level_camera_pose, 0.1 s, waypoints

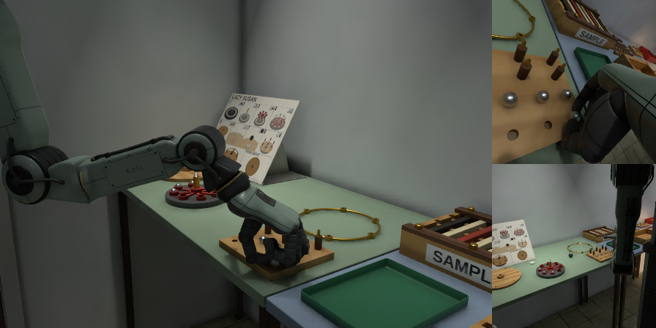R 57 367 709, 3 100 -1, 99 -3 -16, 6, tips 23 37 128, 25 70 130, 8 53 87, -13 48 77. Base. Camera 380, 0 23 97, 100 -1 0
R514592427503600499599497484006t500500500i500500500m500500500r500500500 B500500500

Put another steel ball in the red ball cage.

R514588427504600499599496484000t500504499i501495498m500500495r500500496
